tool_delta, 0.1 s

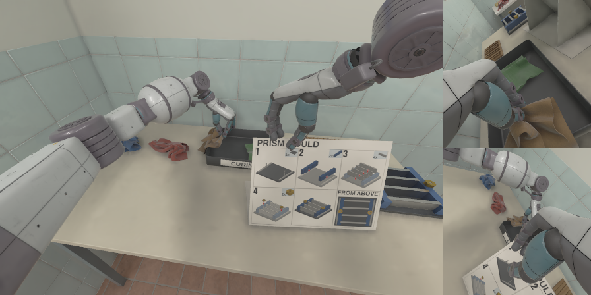R 147 247 331, 0 100 0, -55 0 83, 24, tips 21 35 154, 30 80 155, 6 80 155. L 11 484 684, 0 100 1, -99 0 14, 0, tips 21 -47 153, 33 -62 155, 5 -60 153. Base. Head 6 40. Camera 589, 0 64 77, 100 0 0

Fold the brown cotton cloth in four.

R500500500500500500501t500500500m500500500 L500479516500501500500t504473489i495519491m501507496 B500500500
